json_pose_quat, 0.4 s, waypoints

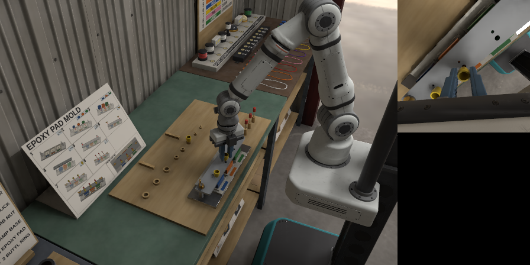R 396 195 103, -1 0 -100, -66 -75 0, 20. Base. Camera 96 1122 986, 31 -71 -63, -92 -40 0
{"arm": {"position": [0.396, 0.195, 0.103], "rotation": [0.000, 0.935, -0.354, -0.004], "gripper": 0.020}, "base": [0.000, 0.000, 0.000]}

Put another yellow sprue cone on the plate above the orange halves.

{"arm": {"position": [0.396, 0.195, 0.093], "rotation": [0.004, 0.935, -0.354, -0.001], "gripper": 0.015}}
